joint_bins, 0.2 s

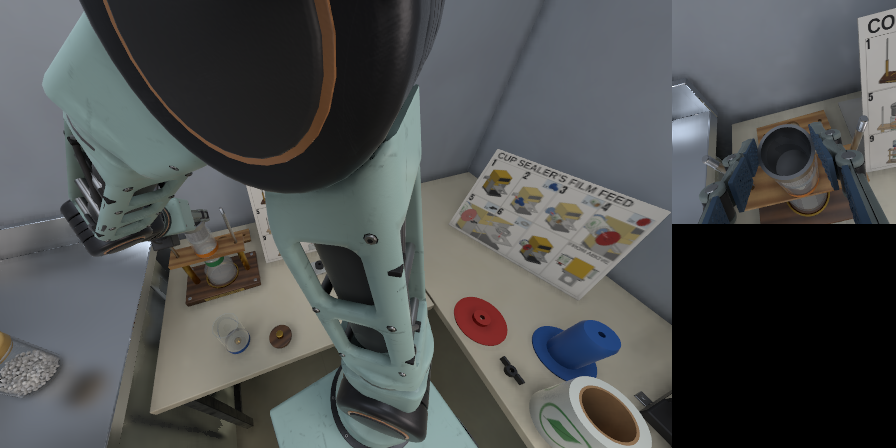R joints -42 8 -2 123 -70 36 -76, 518 205 266, 73 -12 -67, -16 -99 1, 56. Torso joints 280. Base. Camera -9 96 668, 61 -34 -71, -48 -88 0

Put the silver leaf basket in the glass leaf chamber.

127 134 127 132 115 125 144 85 128 128 128 128
